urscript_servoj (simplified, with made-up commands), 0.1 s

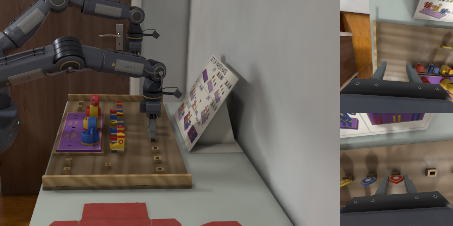R joints -5 74 23 41 -43 76 27, 658 -71 45, 0 0 -100, 0 -100 0, 41. L joints 3 46 -8 52 -14 80 -6, 612 324 184, 0 0 -100, 0 -100 0, 55. Torso joints 513. Base. Camera 515 -1694 631, 12 95 -30, 99 -11 4
right: servoj([-0.0861, 1.2867, 0.3964, 0.7142, -0.7479, 1.3303, 0.4634])
right: rq_move(160)
left: servoj([0.0443, 0.8008, -0.1372, 0.8993, -0.2515, 1.3992, -0.0996])
left: rq_move(128)
set_torso([0.513])
set_base([0.000, 0.000, 0.0000])

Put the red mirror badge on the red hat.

right: servoj([-0.1021, 1.2553, 0.3985, 0.7017, -0.7362, 1.3719, 0.4578])
right: rq_move(168)
left: servoj([0.0443, 0.7998, -0.1372, 0.9007, -0.2515, 1.3983, -0.0996])
set_base([0.000, 0.000, -0.0003])
